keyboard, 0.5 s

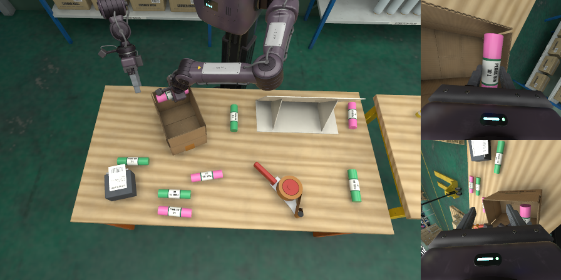R -292 798 589, 14 82 -55, -21 57 79, 70. L -185 957 665, -34 89 31, -33 -42 84, 39. Base. Camera 1153, -1 91 41, 100 1 0

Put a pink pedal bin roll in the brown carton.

L> f133 x2
